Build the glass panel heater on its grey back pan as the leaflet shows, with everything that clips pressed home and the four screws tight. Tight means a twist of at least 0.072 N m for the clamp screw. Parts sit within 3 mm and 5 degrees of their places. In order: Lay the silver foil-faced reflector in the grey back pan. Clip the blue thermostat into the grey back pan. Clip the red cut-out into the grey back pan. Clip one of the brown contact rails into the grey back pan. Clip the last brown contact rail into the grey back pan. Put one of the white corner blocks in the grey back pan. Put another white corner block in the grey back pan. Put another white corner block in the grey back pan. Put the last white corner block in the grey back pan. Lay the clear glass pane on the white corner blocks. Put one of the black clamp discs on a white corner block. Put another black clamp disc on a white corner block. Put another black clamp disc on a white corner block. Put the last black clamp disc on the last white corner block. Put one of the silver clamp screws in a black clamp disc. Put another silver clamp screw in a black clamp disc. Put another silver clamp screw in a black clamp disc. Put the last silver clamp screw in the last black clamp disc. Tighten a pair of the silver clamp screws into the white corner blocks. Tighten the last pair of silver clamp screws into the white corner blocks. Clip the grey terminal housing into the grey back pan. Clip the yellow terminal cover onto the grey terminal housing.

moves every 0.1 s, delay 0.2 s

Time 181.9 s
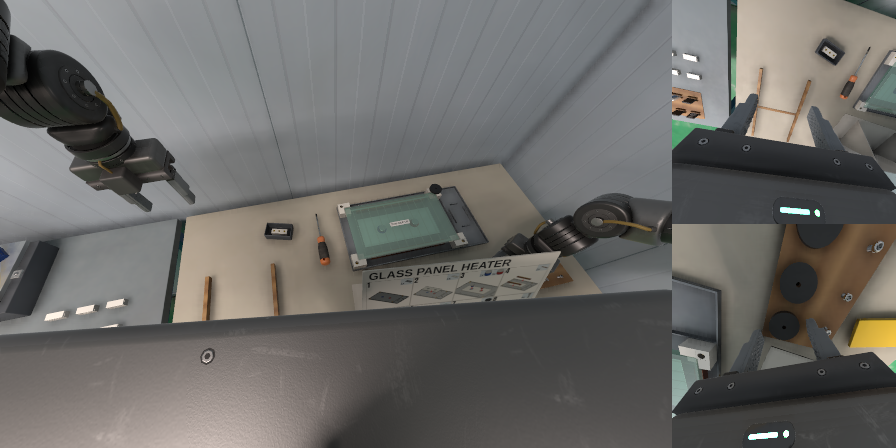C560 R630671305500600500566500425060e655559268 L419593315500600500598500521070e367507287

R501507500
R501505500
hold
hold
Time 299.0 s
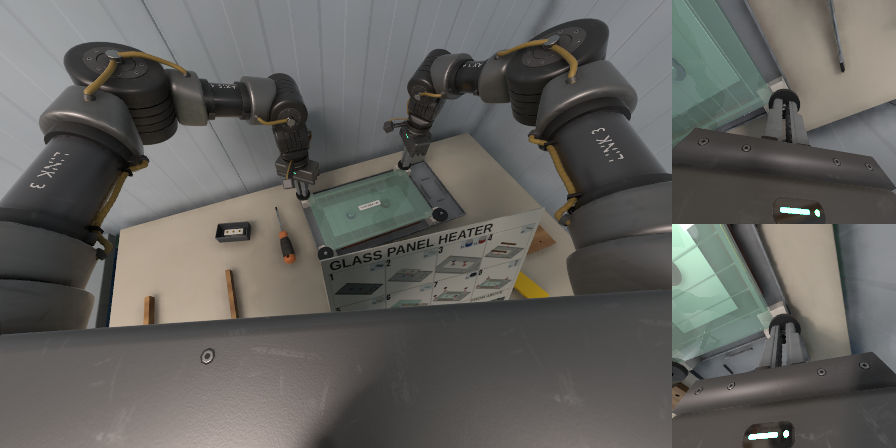C560 R560644390500600500503500600008e579548336 L475643359500600500415500553007e427548331

R500500500500558500500 L500500500500558500500
R500500500500559500500 L500500500500559500500
R500500500500559500500 L500500500500559500500e511485499
R500500500500559500500e501507501 L500500500500559500500
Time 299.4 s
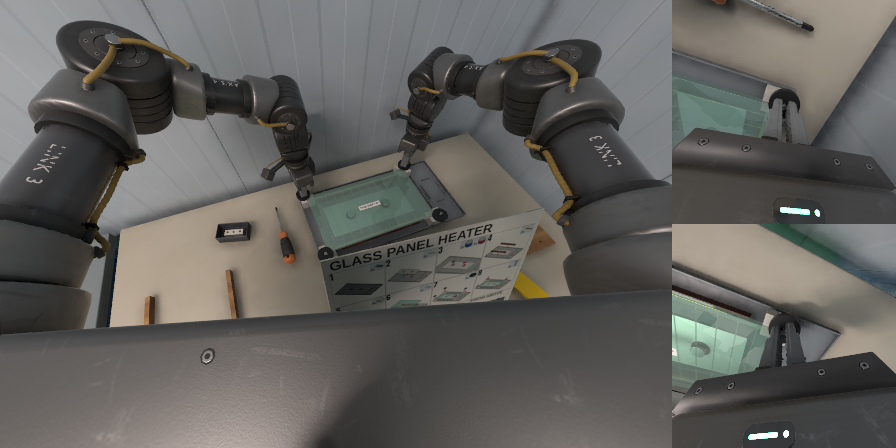C560 R560644390500600500572500569008e580553336 L475644359500600499476501597007e430543331

R500500499500559500500 L500500500500558500500e507491499
R500500499500559500500e502501499 L500500500500559500500
R500500499500559500500e500499500 L500500500500559500500e501499499
R500500499500558500500 L500500500501559500500e498501500
